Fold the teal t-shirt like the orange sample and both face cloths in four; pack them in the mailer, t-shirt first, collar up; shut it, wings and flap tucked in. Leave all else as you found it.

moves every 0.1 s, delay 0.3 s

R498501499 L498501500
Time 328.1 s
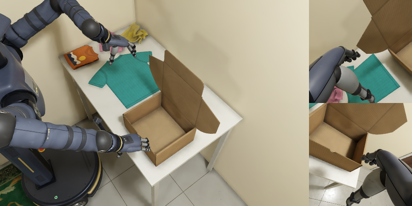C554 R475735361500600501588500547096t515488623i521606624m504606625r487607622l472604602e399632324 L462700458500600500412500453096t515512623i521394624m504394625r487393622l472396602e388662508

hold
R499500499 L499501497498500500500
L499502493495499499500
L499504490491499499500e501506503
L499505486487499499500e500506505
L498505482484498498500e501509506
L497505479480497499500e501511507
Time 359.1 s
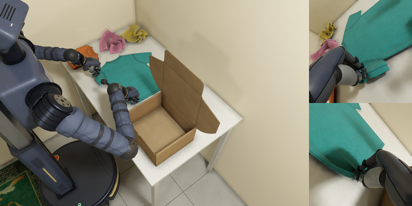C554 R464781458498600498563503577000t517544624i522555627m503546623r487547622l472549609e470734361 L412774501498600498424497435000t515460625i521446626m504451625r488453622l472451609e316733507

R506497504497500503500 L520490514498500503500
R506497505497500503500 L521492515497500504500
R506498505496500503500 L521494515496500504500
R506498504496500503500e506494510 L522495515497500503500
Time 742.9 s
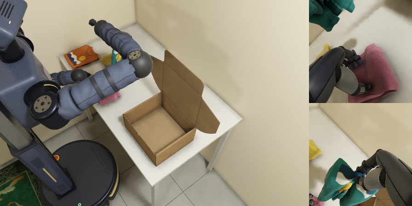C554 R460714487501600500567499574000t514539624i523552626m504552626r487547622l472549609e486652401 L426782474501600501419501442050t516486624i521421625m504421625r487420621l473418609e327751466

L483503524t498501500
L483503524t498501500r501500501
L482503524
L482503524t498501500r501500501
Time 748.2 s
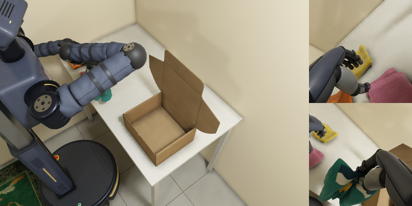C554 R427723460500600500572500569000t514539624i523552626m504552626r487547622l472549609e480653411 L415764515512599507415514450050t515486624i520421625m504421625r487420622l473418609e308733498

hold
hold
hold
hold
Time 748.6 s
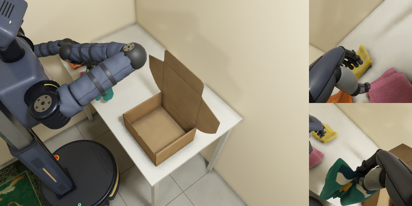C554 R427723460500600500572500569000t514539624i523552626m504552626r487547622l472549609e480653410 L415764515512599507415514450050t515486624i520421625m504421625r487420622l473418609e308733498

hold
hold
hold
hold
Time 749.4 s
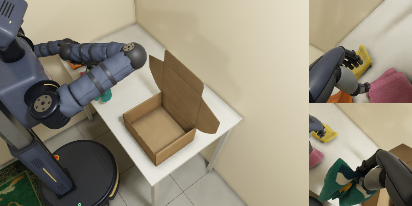C554 R427723460500600500572500569000t514539624i523552626m504552626r487547622l472549609e480653410 L415764515512599507415514450050t515486624i520421625m504421625r487420622l473418609e308733498

hold
hold
hold
hold
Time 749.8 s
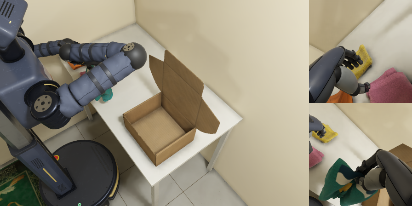C554 R427723460500600500572500569000t514539624i523552626m504552626r487547622l472549609e480653410 L415764515512599507415514450050t515486624i520421625m504421625r487420622l473418609e308733498

hold
hold
R500505500
R500510500
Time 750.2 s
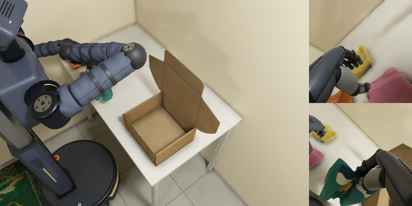C554 R427723460500600500572500569000t514539624i523552626m504552626r487547622l472549609e480653410 L415764515512599507415514450050t515486624i520421625m504421625r487420622l473418609e308733498

R500512500
R500512500
R501514500
R502514501
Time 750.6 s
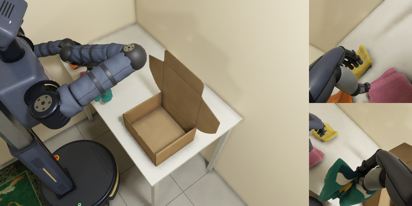C554 R427726460500600500572500569000t514539624i523552626m504552626r487547622l472549609e480654411 L415764515512599507415514450050t515486624i520421625m504421625r487420622l473418609e308733498

R502513501
R503513502e498505503
R505512504
R508511505
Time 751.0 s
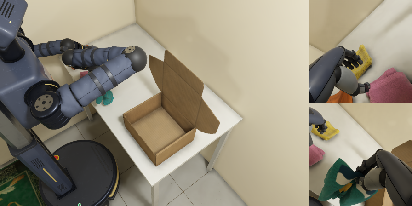C554 R428731460500600500572500569000t514539624i523552626m504552626r487547622l472549609e481658412 L415764515512599507415514450050t515486624i520421625m504421625r487420622l473418609e308733498

R512511507
R514511509
R514510510
R514508511
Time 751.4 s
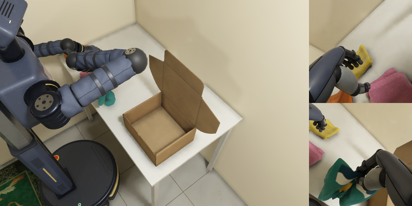C554 R430736461500600500572500569000t514539624i523552626m504552626r487547622l472549609e481660412 L415764515512599507415514450050t515486624i520421625m504421625r487420622l473418609e308733498

R515507511
R516507511e502500496
R516506512
R516506513
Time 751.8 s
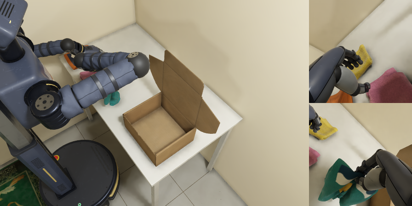C554 R437741467500600500572500569000t514539624i523552626m504552626r487547622l472549609e483663410 L415764515512599507415514450050t515486624i520421625m504421625r487420622l473418609e308733498

R516507513
R517507513
R517508512
R516508512500500501500
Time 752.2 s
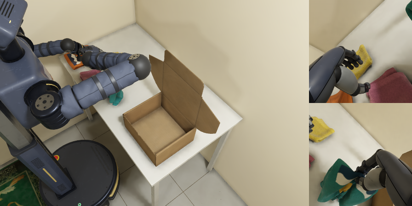C554 R444744472500600500572500569000t514539624i523552626m504552626r487547622l472549609e484664408 L415764515512599507415514450050t515486624i520421625m504421625r487420622l473418609e308732498

R516509513499500501500e501502499
R516509513499500501500e498502503
R516509513
R516510513499500501500
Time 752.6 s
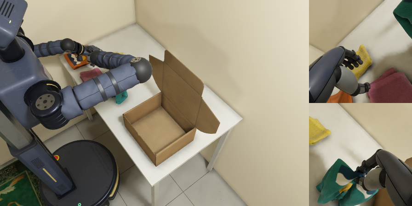C554 R450747477499600500572501569000t514539624i523552626m504552626r487547622l472549609e485666407 L415764515512599507415514450050t515486624i520421625m504421625r487420622l473418609e308732498

R516510512
R515510512499500501500
R515511512
R515511513500501501500
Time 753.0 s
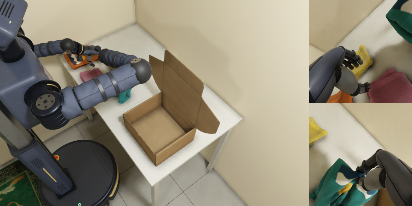C554 R458752483498600497572503569000t514539624i523552626m504552626r487547622l472549609e485668407 L415764515512599507415514450050t515486624i520421625m504421625r487420622l473418609e308733498

R515511512e497506505
R514511511499500501500
R514511511
R513512511
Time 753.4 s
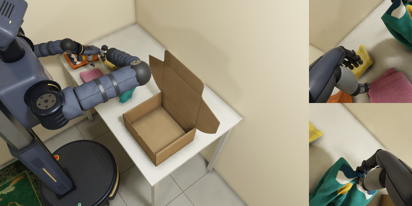C554 R464757488496600496572505569000t514539624i523552626m504552626r487547622l472549609e484672409 L415764515512599507415514450050t515486624i520421625m504421625r487420622l473418609e308733498

R512512510499500501500
R512512510
R512512510500500501500
R511512509500500501500
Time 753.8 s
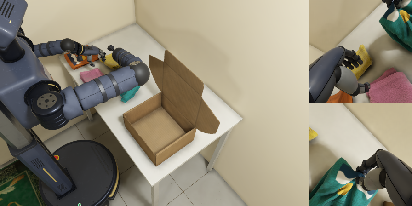C554 R470762493495600495572507569000t514539624i523552626m504552626r487547622l472549609e483675411 L415764515512599507415514450050t515486624i520421625m504421625r487420622l473418609e308733498

R510512509
R509512509499500500500
R509511508499500501500e493507509
R509511507
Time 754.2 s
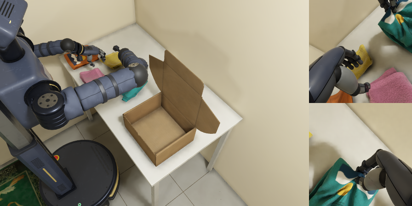C554 R476768498493600494572509569000t514539624i523552626m504552626r487547622l472549609e481680413 L415764515512599507415514450050t515486624i520421625m504421625r487420622l473418609e308733498

R508510506499500501500
R507510506
R507510505
R506509505500500501500
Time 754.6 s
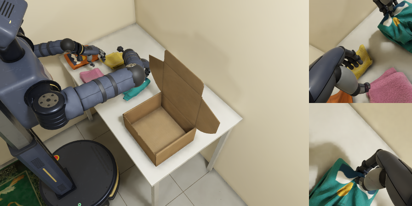C554 R479772501492599493572511569000t514539624i523552626m504552626r487547622l472549609e478684416 L415764515512599507415514450050t515486624i520421625m504421625r487420622l473418609e308733498

R505509505499500501500
R505508504
R503505502
hold
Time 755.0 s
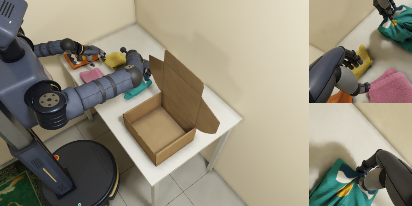C554 R482777503490599491571513569000t514539624i523552626m504552626r487547622l472549609e475688418 L415764515512599507415514450050t515486624i520421625m504421625r487420622l473418609e308733498

hold
hold
hold
R501499501t503519493i497489496m500494497r500501500l500501500e500505498
Rt502506497i498500499m500503499r500509501l499506501e500507497
